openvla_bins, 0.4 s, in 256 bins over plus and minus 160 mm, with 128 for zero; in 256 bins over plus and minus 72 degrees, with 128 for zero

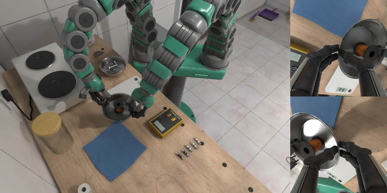R -176 27 872, 31 68 66, -87 -8 49, 0, tips 0 -8 145, 12 6 147, -12 5 146. L -49 69 840, -37 59 71, -87 -49 -4, 0, tips 0 8 145, 12 -5 146, -12 -6 147. Camera 796, 0 -62 -78

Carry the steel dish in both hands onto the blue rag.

119 183 85 128 128 128 0 128 128 128 128 128 128 128 128 128 120 183 85 128 128 128 1 128 128 128 128 128 128 128 128 128
